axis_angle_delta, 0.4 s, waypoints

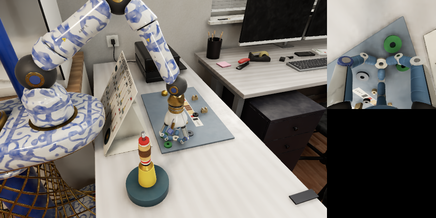R 495 -70 10, 1 0 -100, -49 87 -1, 25, tips 0 -20 133, 17 10 133, -18 10 132. Base. Camera 284 -670 607, 21 79 -57, 96 -27 -1

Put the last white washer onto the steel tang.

gripper: 0.8; thumb: 0.0 0.2 -0.2; index: -0.5 -0.3 -0.3; middle: 0.5 -0.3 -0.2
base: 0.0 0.0 0.0
